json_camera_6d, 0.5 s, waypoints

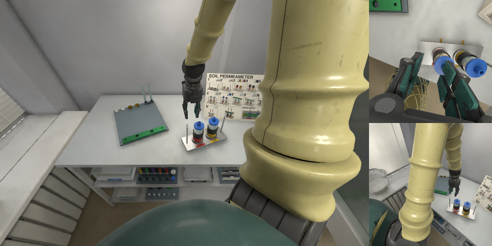R 33 -51 719, -1 70 71, 99 -11 11, 40. Head -39 45. Camera 706, 0 -70 -71
{"arm": {"position": [0.033, -0.051, 0.719], "rotation": [-0.156, -0.705, 0.692, 0.988, -0.107, 0.113], "gripper": 0.040}, "head": [-0.677, 0.792]}

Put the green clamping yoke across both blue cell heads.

{"arm": {"position": [-0.094, -0.036, 0.762], "rotation": [0.405, -0.648, 0.645, 0.914, 0.293, -0.280], "gripper": 0.052}, "head": [-0.675, 0.791]}
